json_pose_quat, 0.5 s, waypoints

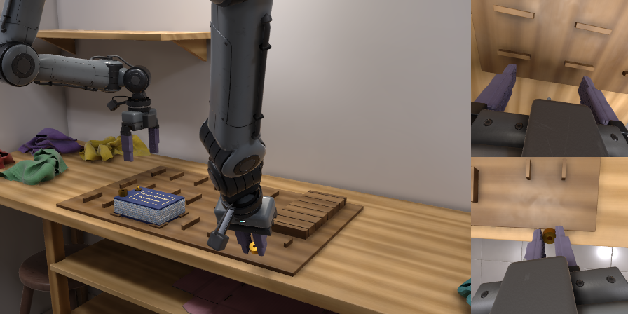R 240 -288 52, 40 33 -85, 64 -77 0, 19. L 243 310 91, 0 0 -100, -89 -45 0, 94. Base. Camera -214 -990 452, 49 83 -27, 86 -51 0
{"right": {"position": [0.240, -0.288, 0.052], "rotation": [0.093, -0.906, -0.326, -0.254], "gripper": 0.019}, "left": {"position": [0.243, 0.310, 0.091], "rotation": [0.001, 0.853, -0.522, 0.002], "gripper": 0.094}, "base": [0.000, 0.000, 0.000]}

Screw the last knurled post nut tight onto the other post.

{"right": {"position": [0.225, -0.211, 0.098], "rotation": [0.080, -0.867, -0.443, -0.214], "gripper": 0.013}}
